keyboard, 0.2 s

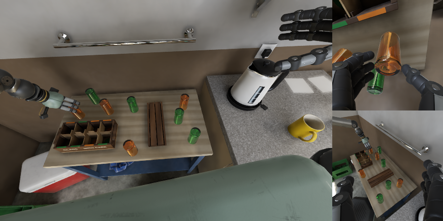R 264 163 285, -79 44 43, 45 -7 89, 126, tips 0 -75 145, 23 74 147, 0 74 147, -23 74 147. L -526 602 430, 13 94 32, -96 4 27, 51, tips 0 36 145, 23 -33 146, 0 -33 146, -23 -33 146. Base. Camera 708, 0 83 55, 100 0 0

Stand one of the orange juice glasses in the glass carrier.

L> f3 x9 thumb 0 -2 0 index 0 3 0 middle 0 3 0 ring 0 3 0
